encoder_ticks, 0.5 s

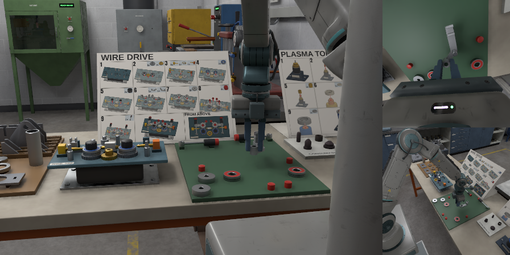R joints -28 38 -34 110 31 42 -9, 540 20 68, 0 0 -100, -25 -97 0, 18. Torso joints 541. Base. Camera -304 320 358, 95 -17 -27, -17 -98 -1
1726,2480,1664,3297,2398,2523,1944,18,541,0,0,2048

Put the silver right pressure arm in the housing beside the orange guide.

1510,2539,1544,3151,2452,2677,2506,10,540,0,0,2048
